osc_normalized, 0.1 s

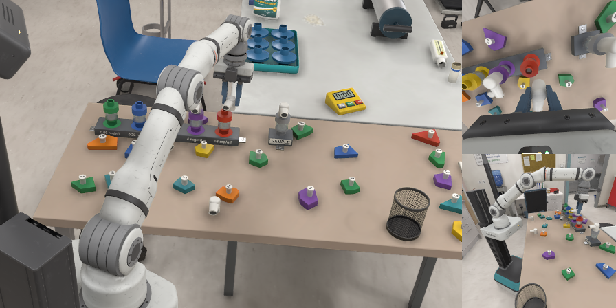R 735 122 164, -11 -4 -99, 35 -94 0, 28. Base. Camera -646 -695 1109, 70 41 -58, 54 -84 5

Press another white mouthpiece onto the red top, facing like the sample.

[0.031, 0.060, -0.007, 0.000, 0.000, 0.121, 0.73, 0.000, 0.000, 0.000]
